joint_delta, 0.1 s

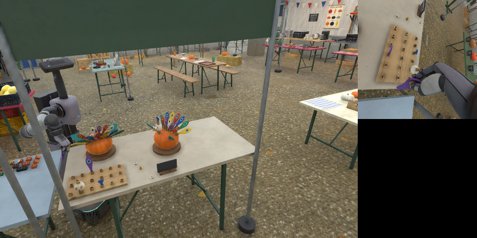R joints 86 68 120 76 -104 -101 -2, 489 -414 264, -38 -14 -92, 92 6 -39, 0, tips 12 33 104, 20 44 105, 6 45 105, -9 36 47. Torso joints 766. Base. Camera 1556 -1067 936, -38 82 -43, 91 40 -5

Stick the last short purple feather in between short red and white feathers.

R580489439496606439369500t505532482i496483492m497486491r500500501 T502 B500500500
